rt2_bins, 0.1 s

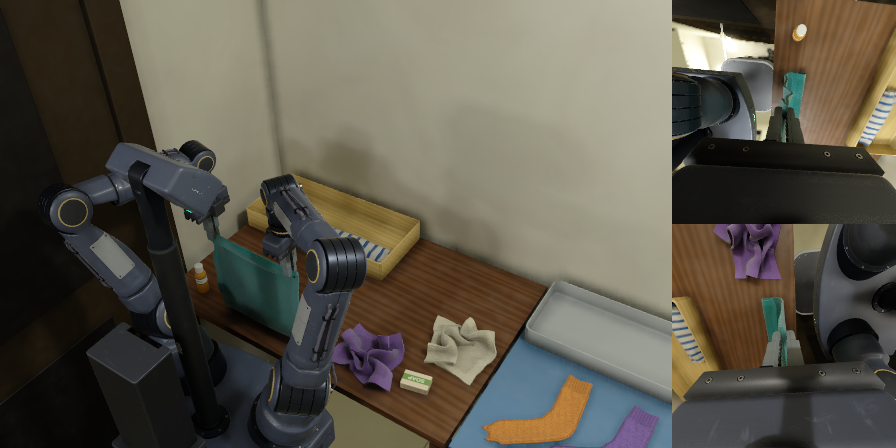R 287 -8 283, 0 0 -100, -100 0 0, 8. L 287 233 289, 0 0 -100, 100 0 0, 5. Base. Camera -607 -828 1376, 62 47 -63, 57 -82 -5

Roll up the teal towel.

0 135 128 124 128 127 128 238 135 128 123 128 127 128 255 128 128 128
